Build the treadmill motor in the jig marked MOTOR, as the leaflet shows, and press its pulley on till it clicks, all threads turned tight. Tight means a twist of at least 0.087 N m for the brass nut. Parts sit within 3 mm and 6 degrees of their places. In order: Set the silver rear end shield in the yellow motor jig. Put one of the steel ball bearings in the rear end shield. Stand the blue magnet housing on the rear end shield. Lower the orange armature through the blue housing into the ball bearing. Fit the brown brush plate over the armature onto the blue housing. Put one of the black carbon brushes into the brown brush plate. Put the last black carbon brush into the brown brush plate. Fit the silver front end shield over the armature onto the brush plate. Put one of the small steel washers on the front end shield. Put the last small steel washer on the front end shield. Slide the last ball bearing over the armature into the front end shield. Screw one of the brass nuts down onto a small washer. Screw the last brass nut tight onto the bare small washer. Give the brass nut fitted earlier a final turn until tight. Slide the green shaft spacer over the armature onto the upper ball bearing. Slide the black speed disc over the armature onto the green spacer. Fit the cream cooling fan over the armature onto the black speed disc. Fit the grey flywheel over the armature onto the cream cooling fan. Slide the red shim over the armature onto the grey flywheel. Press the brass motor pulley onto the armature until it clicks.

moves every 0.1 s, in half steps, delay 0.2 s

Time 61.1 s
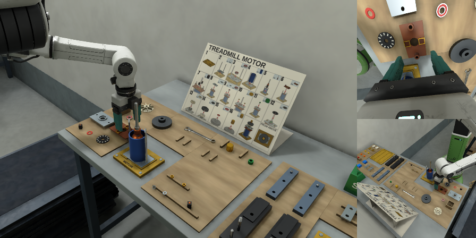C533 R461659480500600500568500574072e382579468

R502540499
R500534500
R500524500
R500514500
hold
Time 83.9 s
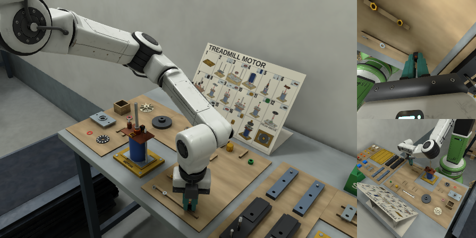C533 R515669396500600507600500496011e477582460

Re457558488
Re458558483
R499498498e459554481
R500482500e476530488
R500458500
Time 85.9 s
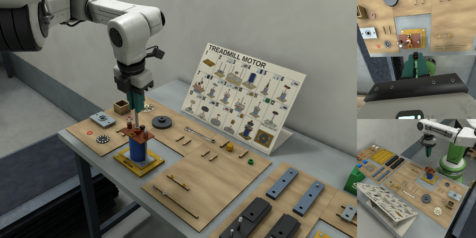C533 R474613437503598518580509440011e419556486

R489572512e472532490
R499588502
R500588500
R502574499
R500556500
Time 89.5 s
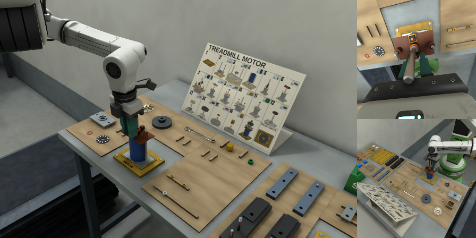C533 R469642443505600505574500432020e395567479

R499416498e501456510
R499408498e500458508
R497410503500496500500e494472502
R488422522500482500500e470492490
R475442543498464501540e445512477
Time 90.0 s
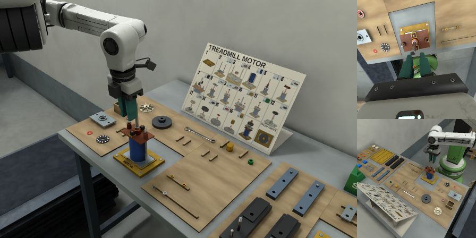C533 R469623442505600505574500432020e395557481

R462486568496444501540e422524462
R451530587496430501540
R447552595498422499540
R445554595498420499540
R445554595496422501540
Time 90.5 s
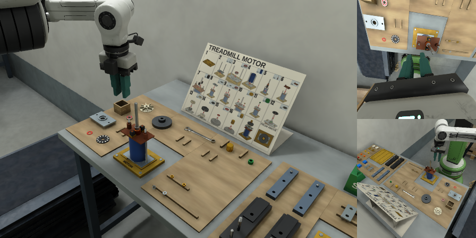C533 R463613453503600505591499458020e380560474

R447556595496422501500
R448560592498422501500
R449566590498426499500
R455580582498434501500
R462596570498444501500
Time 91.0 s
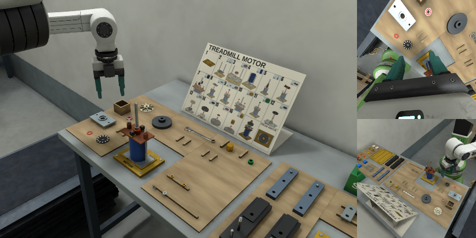C533 R447630481500600502593499535068e366570461

R474606547500460500500
R484604530502474499500
R494582514
R497556505500496500500
R500528500500500500500
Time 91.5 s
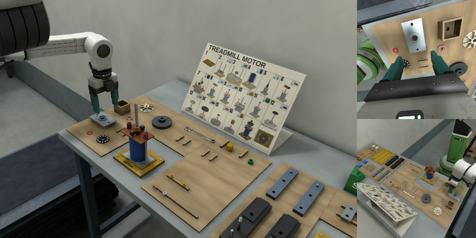C533 R438652496500600500570500572072e368584455

hold
hold
hold
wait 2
R502516499
R504532499
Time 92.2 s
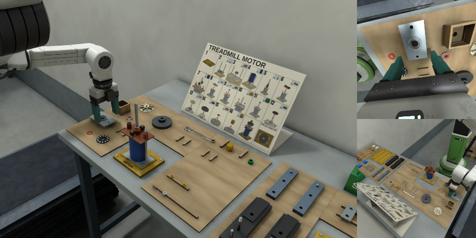C533 R438662497500600500567500574072e369588454

R504534499
R502524499
hold
hold
R500500500
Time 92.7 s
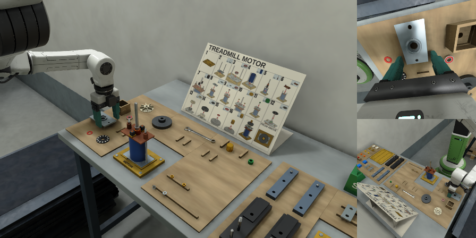C533 R438668497500600500567500574072e371590453

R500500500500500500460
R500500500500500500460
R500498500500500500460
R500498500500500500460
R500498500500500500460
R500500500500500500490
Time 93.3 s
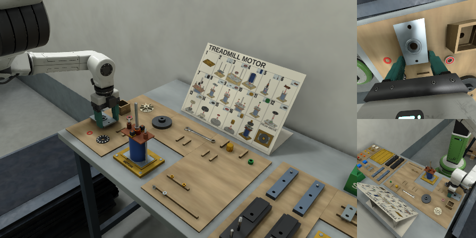C533 R438669497500600500567500574059e371591453

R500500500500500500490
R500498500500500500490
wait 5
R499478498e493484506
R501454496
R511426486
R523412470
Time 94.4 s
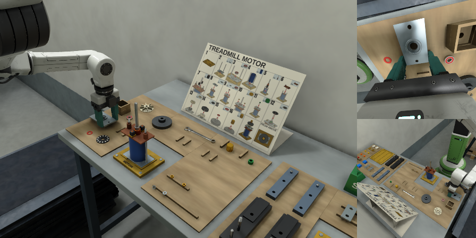C533 R438667497500600500567500574058e371590454

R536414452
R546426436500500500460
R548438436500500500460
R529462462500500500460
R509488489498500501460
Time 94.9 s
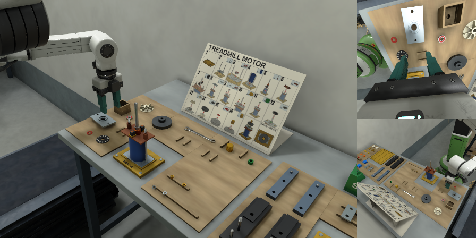C533 R445647488500600500567499574048e369583457

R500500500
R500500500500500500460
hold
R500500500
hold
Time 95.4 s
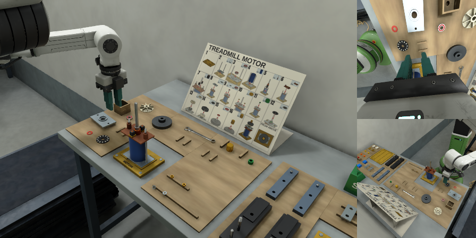C533 R449642483500600500567500574023e370582458

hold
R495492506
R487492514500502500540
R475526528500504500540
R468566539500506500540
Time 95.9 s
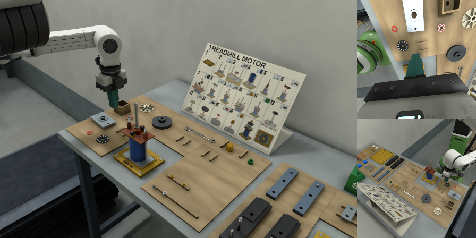C533 R449642483500600500567500574000e370582458

R464584542500506500540
R466580539500506500540
R474562531500506500540
R483542522502504499540
R491520511502502499540
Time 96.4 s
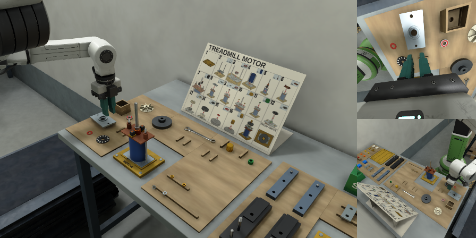C533 R441657493500600500571500571023e369586455

hold
hold
hold
hold
R502516499
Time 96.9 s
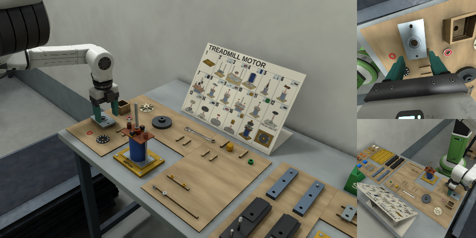C533 R438662496500600500572500569068e369587454

R502532499
R502534499
R500522500
R500512500
hold
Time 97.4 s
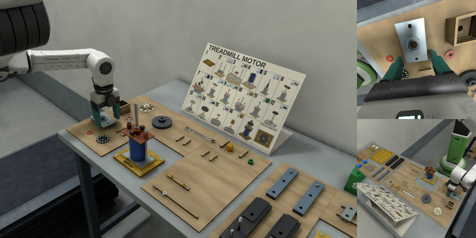C533 R439667496500600500572500569072e370589453

hold
R500498500500500500460
R500498500500500500460
R500498500500500500460
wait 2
R500500500500500500460
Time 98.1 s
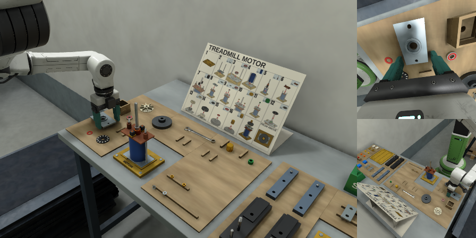C533 R439669496500600500572500569070e370590453

R500500500500500500460
R500500500500500500490
R500500500500500500490
R500500500500500500490
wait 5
R500478500
R501454498
R509428487
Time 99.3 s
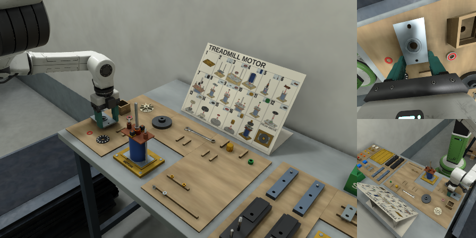C533 R439669496500600500572500569058e370590453

R521412473
R536412454500498500500
R546422438
R552430430498498501500e516484525
R553432432498498501500e526484532
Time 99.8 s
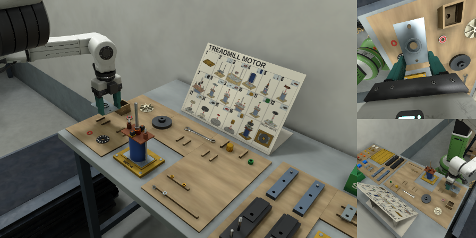C533 R444649488501600501572499570058e368584455

R553432432498498501500
R553430432500498500500
R554430430500498500500e547472547
R554432430500498500500e555450559
R552432430498498501500e565428566
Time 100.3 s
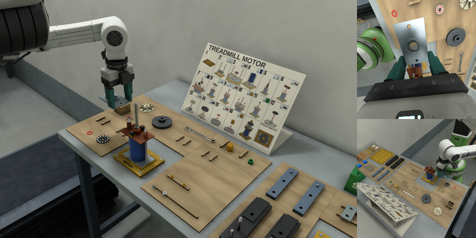C533 R458631470500600500570500571058e375581463

R552432430498496501500e574436562
R553430432e583430557
R553436432500498500500e592438550
R550462435500498500500
R545492441
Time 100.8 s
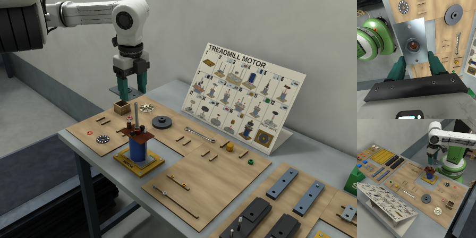C533 R472612452500600500568500573058e393565479

R529520462
R511534486
R502526499
hold
R500500500
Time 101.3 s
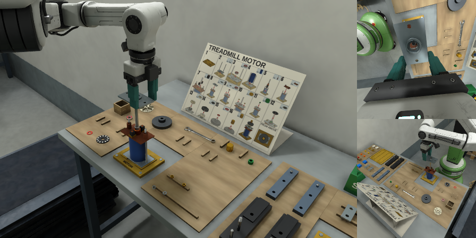C533 R480614442500600500568500574058e409564484

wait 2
R499518498
R499538498
R499554498
R498562501
R498562501
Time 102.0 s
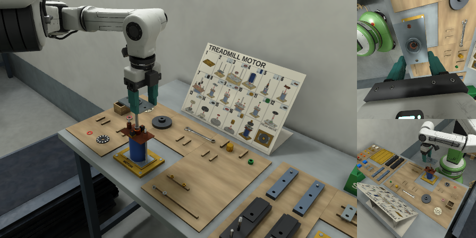C533 R480617442500600500568500573058e409567483

R500556500
R499540498
R500526500
R501518502
R500518500
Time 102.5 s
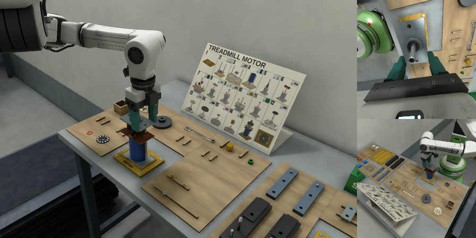C533 R480634442500600500568500573058e406575480

R500518500
R500514500
R500508500
hold
hold
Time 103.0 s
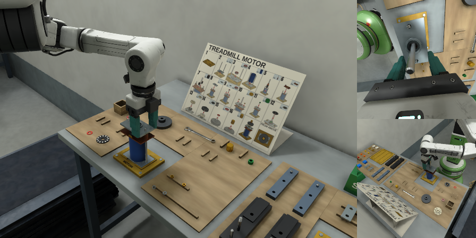C533 R480639442500600500568500573058e406577479

R498500501500500500510
R498500501500500500508
hold
hold
hold
hold
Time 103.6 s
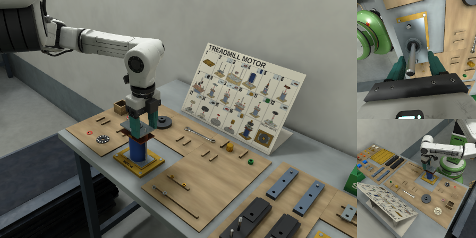C533 R480639442500600500568500573058e406577479

hold
hold
R502478499
R503456497500502500500e510474512
R507450481500522500500
R515462466500544500460
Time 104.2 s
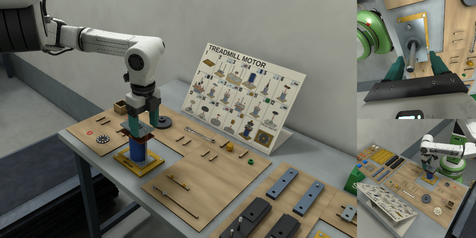C533 R480636442500600500568500573066e406577479

R523496451500562500460
R527530444500572500460
R530550439500578500460
R530552439500578500468
R528550440500578500500
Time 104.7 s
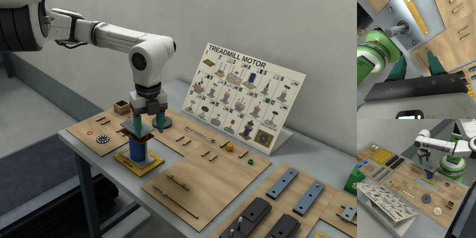C533 R485635431500600500594500533051e418572482

R528550440498578501500
R528550440498578501500
R529552442499576498500
R526564446499568498500
R522574456500556500500
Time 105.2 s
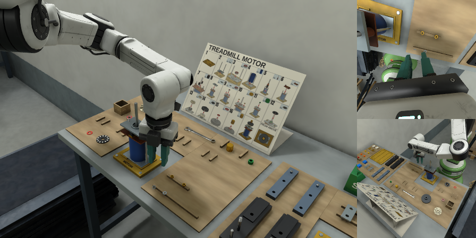C533 R493648415499600500593501463024e441575480

R513568473500536500500
R505552488
R499528498499504498500
R500508500
hold
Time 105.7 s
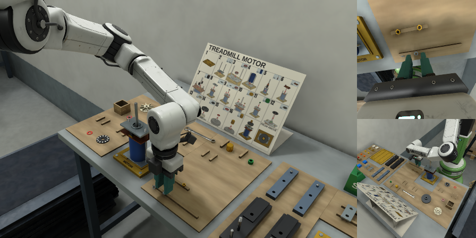C533 R497665408500600500574500433024e454581474

hold
hold
R500510500
R498522499
R498524499
R500516500
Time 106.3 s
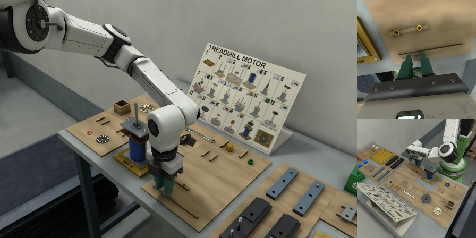C533 R497666408500600500574500432024e453582474

hold
hold
R500500500500500500497
hold
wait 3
R500500500500500500497
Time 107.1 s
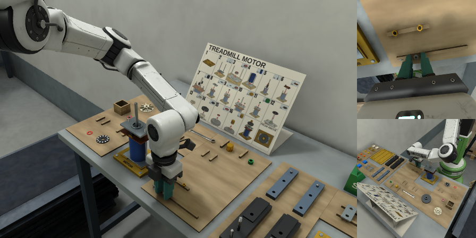C533 R496669408500600500574500432024e453583473

hold
R500500500500500500497
hold
R500500500500500500497
hold
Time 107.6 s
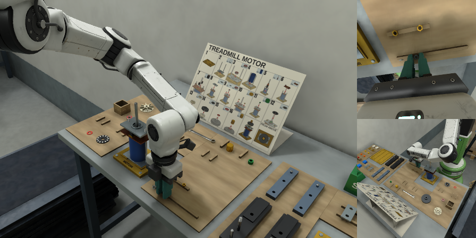C533 R496669408500600500574500433015e453583473

R500500500500500500497
hold
R500500500500500500497
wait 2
R499478498
R498454501500496500500
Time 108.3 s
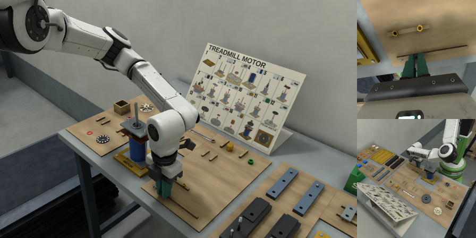C533 R496669408500600500574500433011e453583473

R494428514500482500500
R488414529500464500500
R481420541500444500500
R477436549500430500500
R475444555500424500500
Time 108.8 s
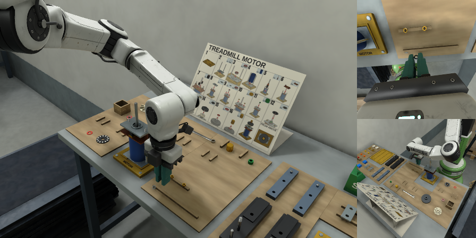C533 R495656411500600500582500443011e449578477

R475446555500422500500
R475446555500422500500
R475448555500424500500e428484509
R475448555501424502500
R475448555501424502500
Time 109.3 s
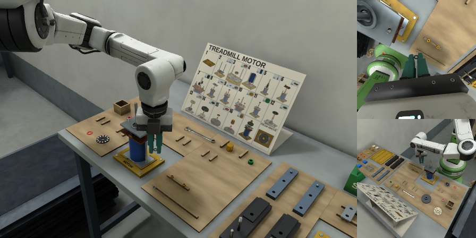C533 R489642423500600500600500500011e429575481

R474452554500426500500
R477464549500434500500
R484496532500456500500
R494526514500480500500
R499526504500494500500
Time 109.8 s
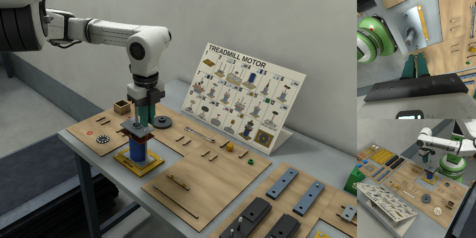C533 R482628438500600500577500563011e411572482

hold
hold
hold
R499508498
R499518498
R500520500
